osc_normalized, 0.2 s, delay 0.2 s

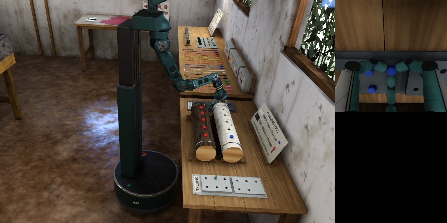R 498 215 12, 0 0 -100, -95 32 0, 23, tips 0 -20 136, 17 10 136, -17 10 136. Base. Camera 475 -1667 1063, -16 84 -51, 98 22 5

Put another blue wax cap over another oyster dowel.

[0.000, 0.000, 0.000, 0.000, 0.000, 0.000, 0.94, 0.000, -0.007, -0.002, -0.020, -0.014, -0.016, 0.015, -0.009, -0.013, 0.000, 0.000, 0.000]
